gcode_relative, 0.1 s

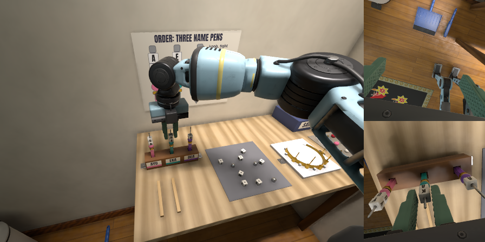R 588 -106 138, -1 0 -100, -5 -100 0, 21. L 489 381 245, 0 0 -100, 0 -100 0, 110. Base. Head -18 36. Camera 222 -27 465, 77 -25 -59, -31 -95 0

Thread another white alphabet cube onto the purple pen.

T1 G91 G1 X-15.4 Y0.7 Z2.9
